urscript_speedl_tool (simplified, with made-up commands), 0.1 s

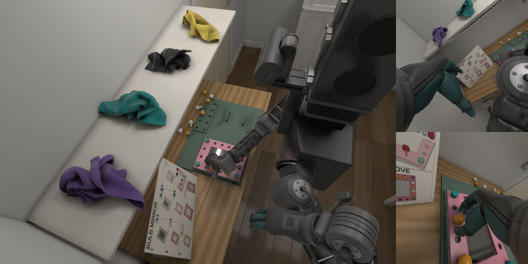R -48 1182 520, 1 100 0, -63 0 78, 43, tips 14 18 124, 24 75 125, 6 76 125, -10 41 66. L 140 675 120, 0 100 0, 93 0 -36, 96, tips 15 12 123, 21 -106 124, 4 -106 125, -13 -107 122. Base. Camera 1250, -9 84 54, 99 11 0

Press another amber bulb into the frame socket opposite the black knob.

right: speedl(in_tool([-0.016, 0.024, -0.112, 0.00, 0.00, 0.00]), a=5)
right: rq_move(141)
right: set_thumb([0.000, 0.000, 0.000])
right: set_index([0.000, 0.000, 0.000])
right: set_middle([0.000, 0.000, 0.000])
right: set_ring([0.000, 0.000, 0.000])
left: speedl(in_tool([0.000, 0.000, 0.000, 0.00, 0.00, 0.00]), a=5)
left: rq_move(0)
left: set_thumb([0.000, 0.000, 0.000])
left: set_index([0.000, 0.000, 0.000])
left: set_middle([0.000, 0.000, 0.000])
left: set_ring([0.000, 0.000, 0.000])
set_base([0.000, 0.000, 0.00])
